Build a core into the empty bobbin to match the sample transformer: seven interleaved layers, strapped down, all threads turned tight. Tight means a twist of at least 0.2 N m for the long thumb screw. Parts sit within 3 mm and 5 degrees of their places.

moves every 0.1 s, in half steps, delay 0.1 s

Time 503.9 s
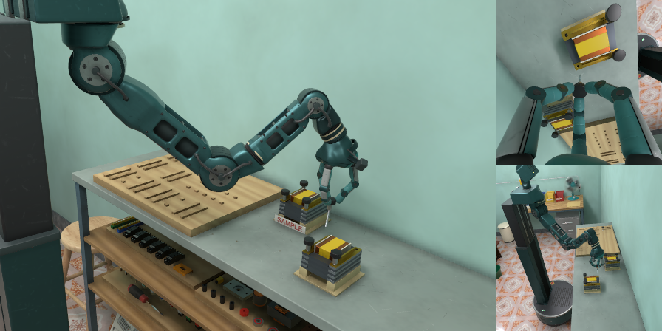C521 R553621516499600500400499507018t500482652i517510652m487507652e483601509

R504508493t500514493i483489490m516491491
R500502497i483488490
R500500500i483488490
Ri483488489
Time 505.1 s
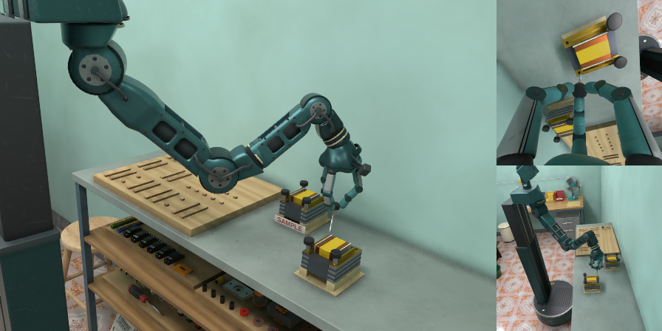C521 R555622514500600500400500508018t500482652i517510652m487508652e483602507

R499506501497500497500i483488490
R499512504497500494500i483488490
R499516504498500493500i483488490
R497518503498500496500i483488490
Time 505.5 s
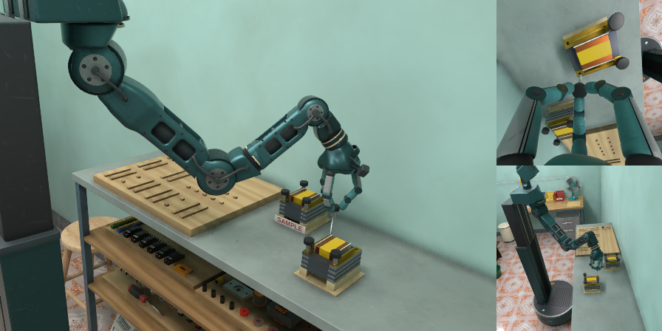C521 R555624514503600498400503508018t500482652i517510652m487508652e481603507

R499516501i483488490
R500510500499500499500i483488490
R500506500i483488490
Ri483488490
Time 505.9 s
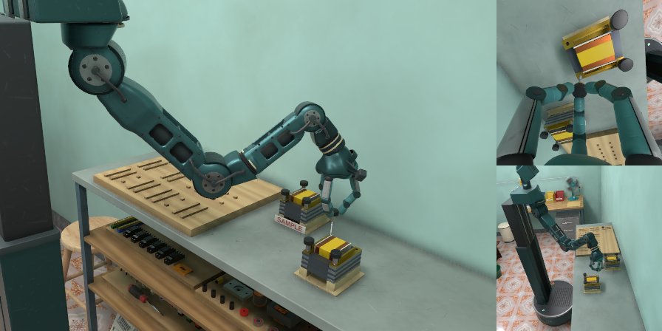C521 R555627515505600498400505508018t500482652i517510652m487508652e479605508

Ri483488490
Ri483488490
Ri483488490
R500500500500506500500i483488490
R500504500500540500500i483488490
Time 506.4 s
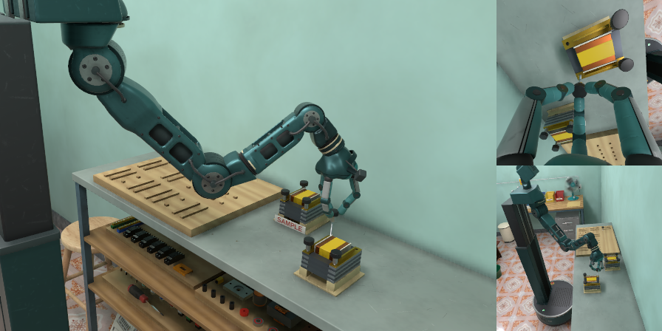C521 R554627515505600497401505509018t500482652i517510652m487508652e479605508

R501508501500578500500i483488490
R503510503500596500500i483488490
R504508501500600500500i483488489
R503508500500600500500i483488489
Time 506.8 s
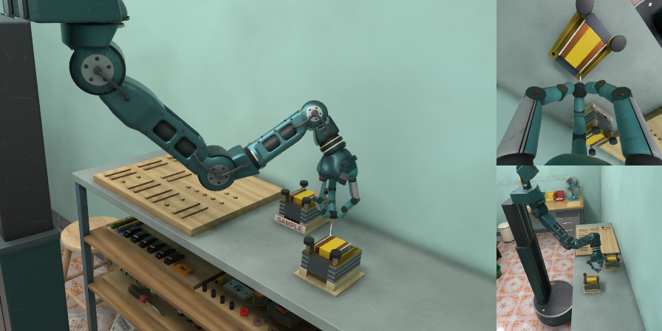C521 R555629515502600496420504560018t500482652i517510652m487508652e481602512

R503508497499586499500i483488490
R500508500497518500500i483488490
R499508501499444501500i483488490
R496508502500406500500i483488490
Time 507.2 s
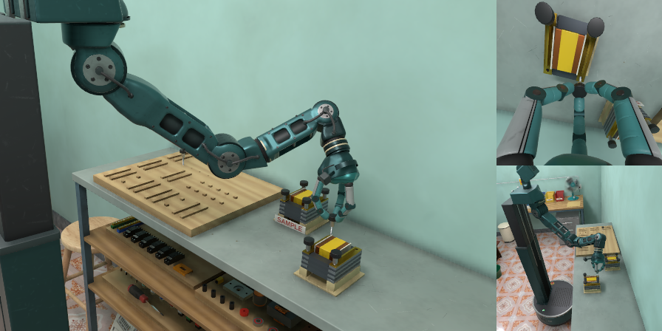C521 R555631515501600495445505583018t500482652i517510652m487508652e486596516

R496508499501400499500i483488490
R496508499500400500500i483488490
R499508499500414500500i483488490
R501510499501482499500i483488489
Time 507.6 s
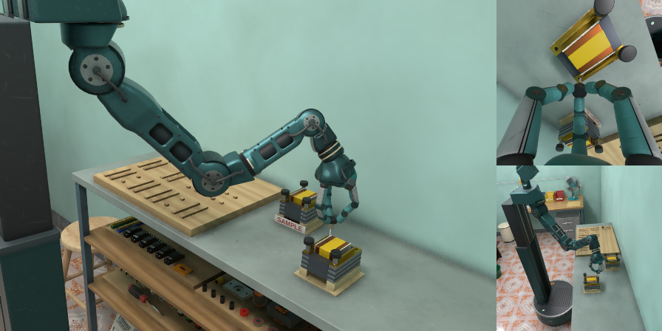C521 R554633515504600496404505526018t500482652i517510652m487508652e478605510

R503510500501556499500i483488489
R501510501500592500500i483488489
R503508503500592500500i483488489
R501508501499560499500i483488490
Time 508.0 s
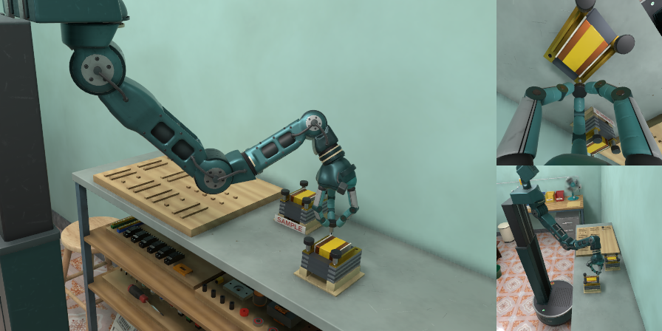C521 R555635515503600496420505560018t500482652i516510652m487508652e479604512

R501508499499516499500i483488490
R499508499499462501500i483488489
R496508499500422503500i483488489
R496508499500404500500i483488489
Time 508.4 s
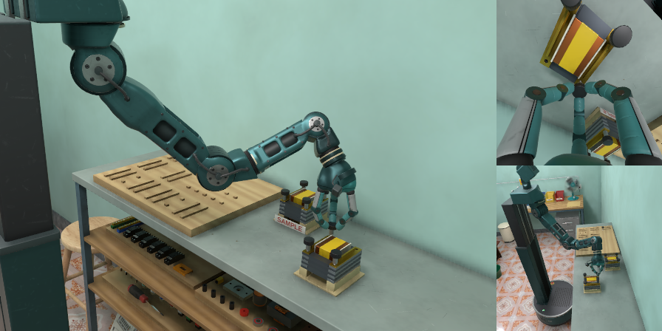C521 R555637515502600495419505558018t500482652i516510652m487508652e480603513

R497508500501406499500i483488489
R499504499501440499500i483488489
R501500499501476499500i483488489
Ri483488489
